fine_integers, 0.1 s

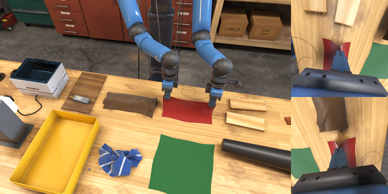R 515 104 973, 12 -1 -99, -99 9 -12, 2. L 535 323 973, 11 -1 -99, 99 -9 11, 2. Camera 1181 131 1799, -61 -13 -78, -16 99 -4
51523,10360,97307,-20602,22565,-1389,240,53505,32262,97279,22594,20597,1185,237

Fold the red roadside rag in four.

53217,10242,98867,-20429,22365,-1933,0,55100,32159,98836,22344,20368,1641,0
